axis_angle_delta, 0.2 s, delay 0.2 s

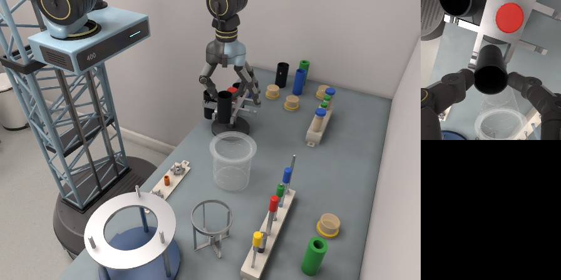R 572 87 203, 0 1 -100, 90 43 1, 41, tips 0 -33 176, 30 98 175, 0 31 178, -30 99 175. Base. Camera 977 -676 746, -39 65 -65, 86 51 0

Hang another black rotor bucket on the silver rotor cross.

position: 0.0 0.0 -4.8; rotation: 0.25 -0.89 0.38 0.1; gripper: 2.6; thumb: 0.0 1.0 -0.2; index: 0.0 0.0 0.0; middle: 0.0 -1.4 -0.5; ring: 0.0 0.0 0.0
base: 0.0 0.0 0.0
